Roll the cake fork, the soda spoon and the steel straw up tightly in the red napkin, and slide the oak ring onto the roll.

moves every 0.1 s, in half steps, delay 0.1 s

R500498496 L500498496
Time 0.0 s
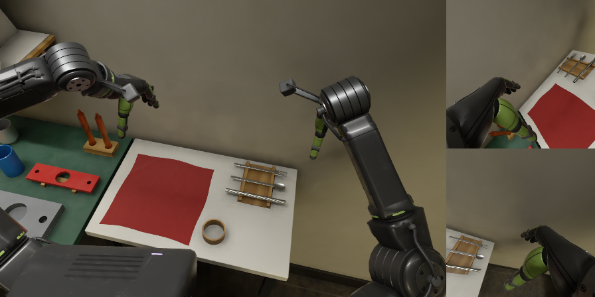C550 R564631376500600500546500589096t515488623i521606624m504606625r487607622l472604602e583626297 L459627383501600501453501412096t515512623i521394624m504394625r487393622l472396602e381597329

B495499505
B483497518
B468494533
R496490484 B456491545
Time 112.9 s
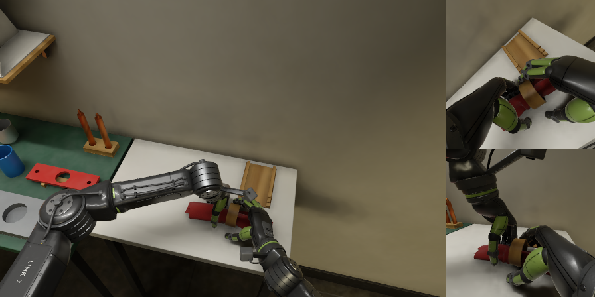C550 R517695357439566544526464590080t515499625i521594625m504595625r487594621l472596607e589682255 L508695359493595470470469410052t515486625i520418625m503419626r488420621l472418609e429649331

R504464496e502492502 L492468500e498478500
R508452496e514466502 L488456500i500502500m500501500
R514444490 L480448498504502498500i500501500
R522438482 L470446496510502498500
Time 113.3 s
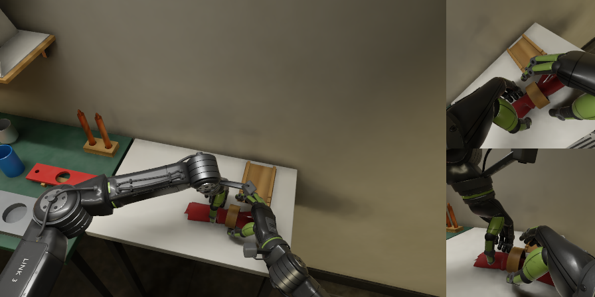C550 R520685356439566544526464590080t515499625i521594625m504595625r487595621l472596607e592675254 L506687360494596471469471409050t515486625i521420625m504420626r488420621l472418609e426644331

R528434470 L458446492520504496500
R536432460 L448446488526506494500
R540436456500500500500 L444448486528506492500
R538442458 L448454488528506492500
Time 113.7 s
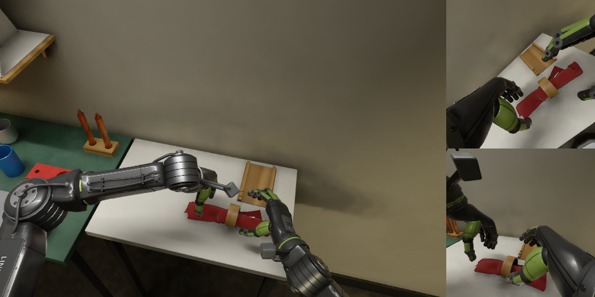C550 R527673349439566544526464590080t515499625i521594625m504595625r487595621l472596607e597667249 L497677359497599486466486407050t515486625i521420625m504421626r488420621l472418609e416640332

R528456468 L460466492520506496500
R516472480 L476478494512504498500
R506486492 L488488498
hold
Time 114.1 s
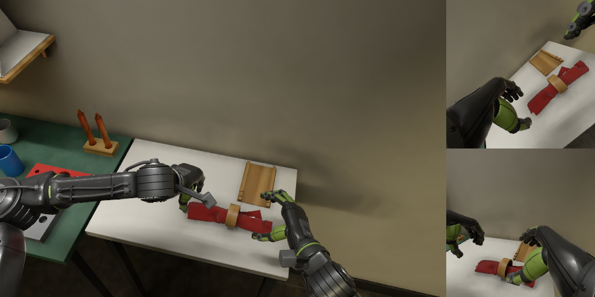C550 R532665343439566544526464590080t515499625i521594625m504595625r487595621l472596607e601660240 L490671358500600500462500407050t515486625i521420625m504421626r488420621l472418609e405638330

hold
hold
Lt516493500i501490500m500495501r500499500
Lt542471493i502471495m500482502r499488501l499496499
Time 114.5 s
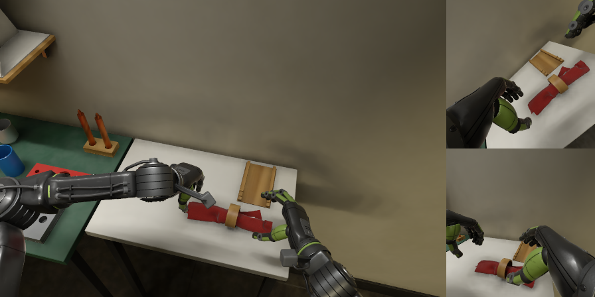C550 R532665343439566544526464590080t515499625i521594625m504595625r487595621l472596607e601659240 L490671358500600500462500407050t516486625i521420625m504421626r488420621l472418609e404638330

Lt552449477i504454485m500449493r497465497l495485496
Lt535434461i505451474m501443484r496447484l491474489
Lt502437456i503467478m501455480r496455480l490470483
R498498498 Lt485459470m501479486r498477486l493476482
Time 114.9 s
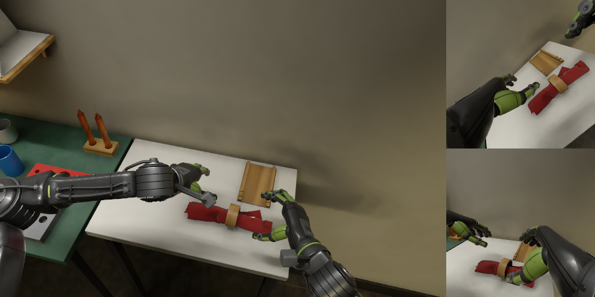C550 R532665343439566544526464590080t515499625i521594625m504595625r487595621l472596607e601659240 L490671358500600500462500407045t575426595i526367606m504365617r484375613l466397602e404638330

Lt488484488i501494494m500490491r499490491
Lt490495499m500493493r500493493l499493493
R500498496 L498500498502500500500
R510494488 L498510500506496500500t496498500r500497497
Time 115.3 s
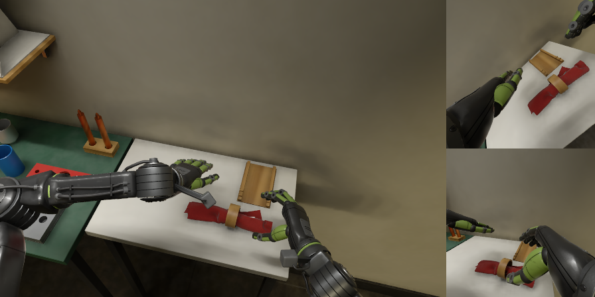C550 R533665343439566544526464590080t515499625i521594625m504595625r487595621l472596607e601659240 L490671358500600501462500407031t557397575i527356597m505347603r483356598l460377585e404638330

R522490476 L500522502512492500500
R536486462 L504540502520488500500
R546482450 L506554502526484502500e518516504
R550482446 L506558502528484502500
